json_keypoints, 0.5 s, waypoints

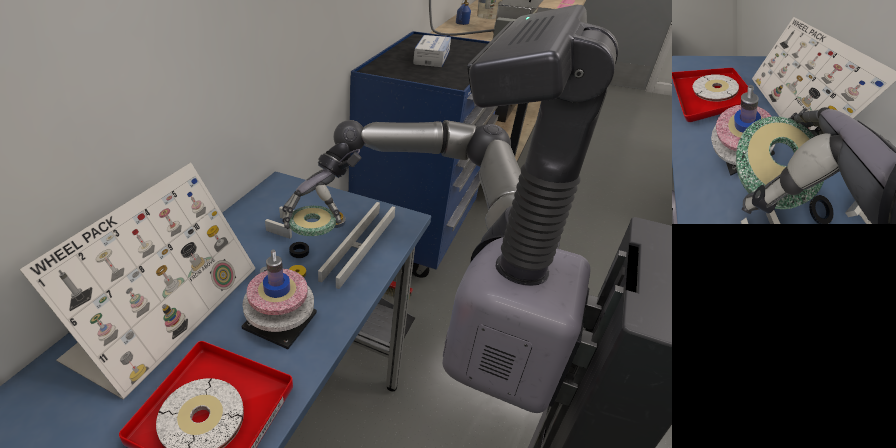R 482 -163 196, -32 41 -85, 83 55 -5, 81, tips 12 -15 101, 18 94 101, 3 93 103, -11 90 102. Base. Camera 38 558 806, 38 -71 -59, -88 -47 0
{"arm": {"points": [520.5, -212.0, 298.5, 439.7, -190.7, 198.7, 523.4, -135.2, 193.5], "thumb": [12.5, -14.5, 101.1], "index": [18.0, 94.5, 100.8], "middle": [2.9, 92.5, 103.1], "ring": [-10.7, 89.6, 101.7]}, "base": [0.0, 0.0, 0.000]}

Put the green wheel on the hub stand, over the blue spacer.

{"arm": {"points": [533.8, -88.4, 321.0, 453.2, -66.6, 221.2, 536.9, -11.1, 216.4], "thumb": [10.5, -0.6, 104.1], "index": [17.2, 79.1, 105.4], "middle": [3.9, 85.5, 104.1], "ring": [-9.7, 83.6, 103.7]}, "base": [-0.2, 0.0, 0.000]}
